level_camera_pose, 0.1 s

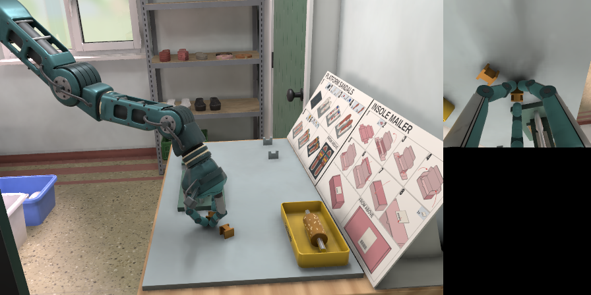R -47 481 771, 5 99 16, -70 -8 71, 27, tips 0 -10 153, 9 5 153, -39 22 152. Base. Camera 1413, -1 37 93, 100 4 0
R488620443505599516430492571027t500500500i500500500m500500500 B500500500

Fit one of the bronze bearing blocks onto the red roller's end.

R488620443505599516430492571021t500504500i496497500m503499500
